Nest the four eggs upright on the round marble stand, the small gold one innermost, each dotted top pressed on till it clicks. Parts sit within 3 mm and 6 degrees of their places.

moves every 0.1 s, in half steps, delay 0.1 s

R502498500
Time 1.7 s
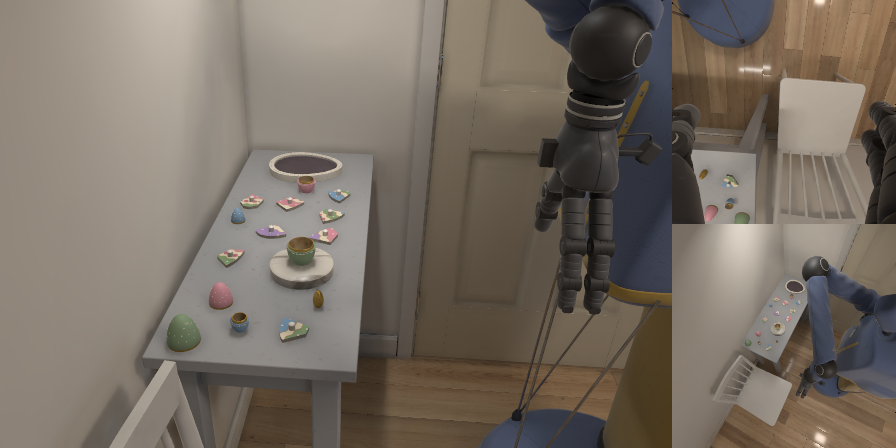C530 R574602410500600500494500400153t500408677i515590678m485590678e541489511

B500504498
B499514493
B497528486
B496540480
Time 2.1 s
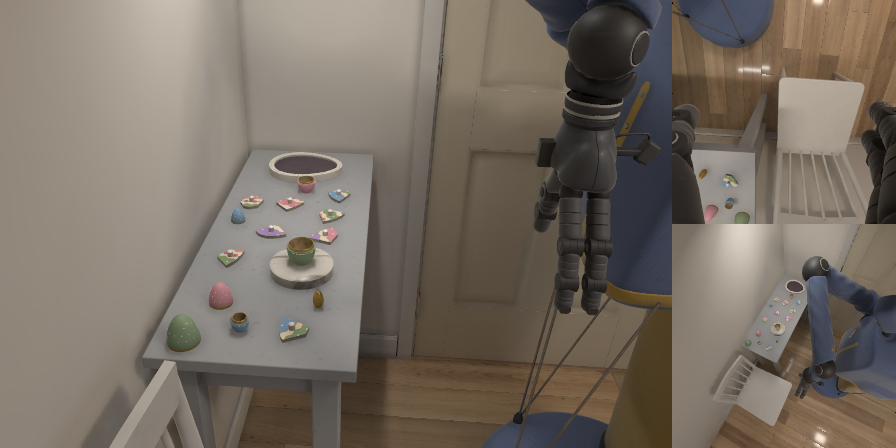C530 R573602406500600500492500400153t500408677i515590678m485590678e542489507

B496549476
B496556473
B495558471
B495556472
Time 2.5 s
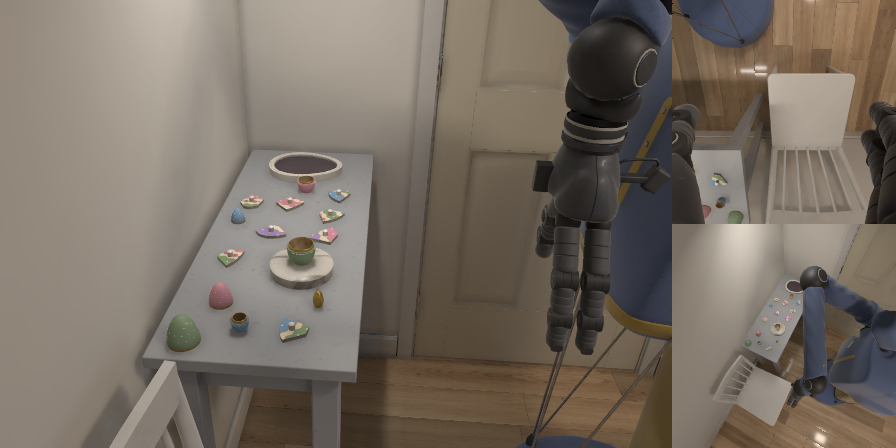C530 R567602391500600500485500401153t500408677i515590678m485590678e543489497

B496551475
B496543480
B497531485
B499518491
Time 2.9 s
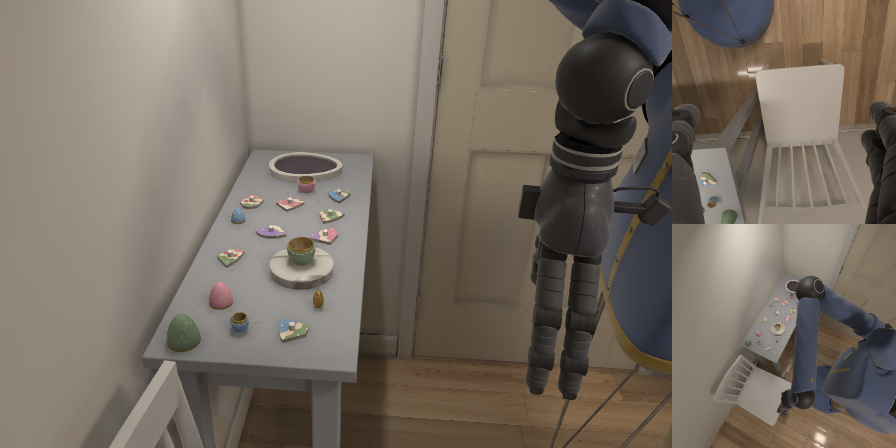C530 R559603375500600501477501403153t500408677i515590678m485590678e543489482

hold
hold
hold
hold
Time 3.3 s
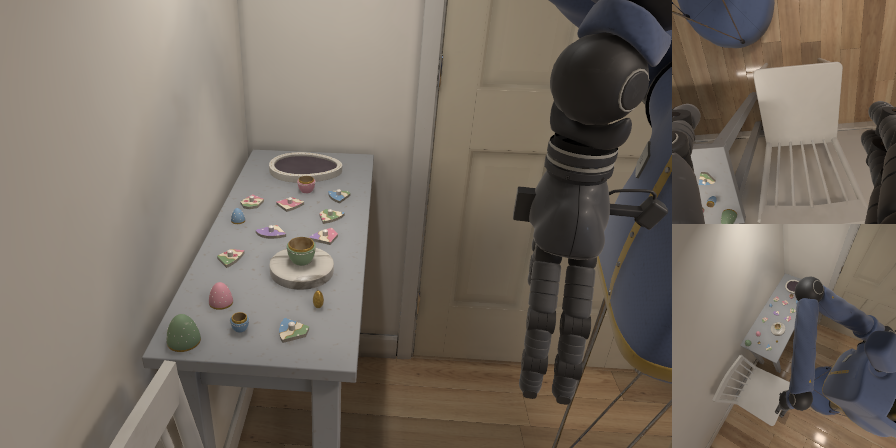C530 R559602376500600500477500403153t500408677i515590678m485590678e543489481

hold
hold
hold
hold
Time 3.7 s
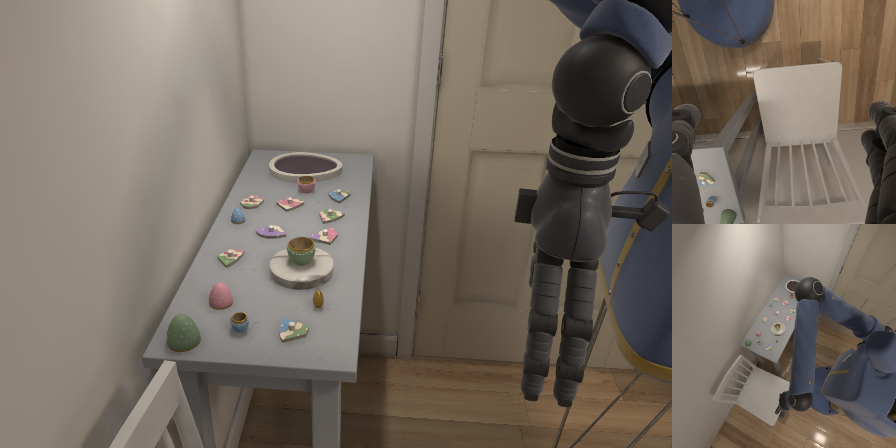C530 R559602375500600500477500403153t500408677i515590678m485590678e543489481

R496504514t500507500i500493500m500493500
R485512527t500512500i500488500m500488500
R474520545t500511500i500489500m500489500
R463526561t500509499i500490499m500490499
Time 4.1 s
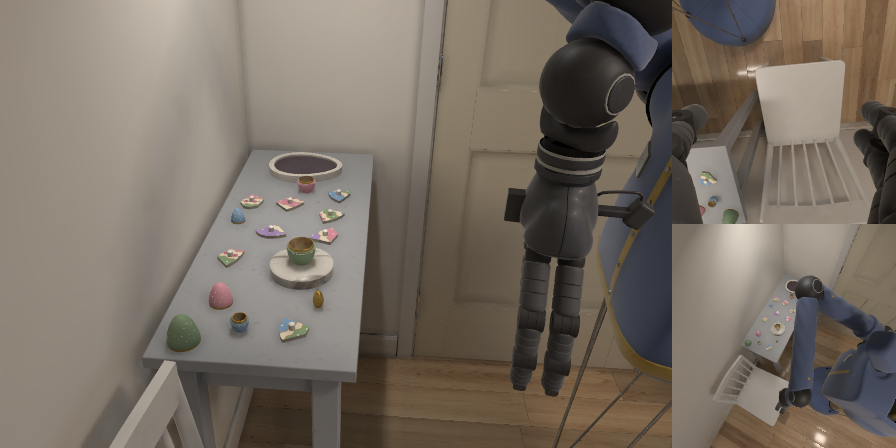C530 R555605381500600500477500403137t500419677i515579679m485579679e541491487

R457532575t500507499i500489499m500489499
R453536582t500506500i500489500m500489500e481518578
R451538583500498500500t500506500i500488500m500488500e486516579
R451536583t500507500i500488500m500488500
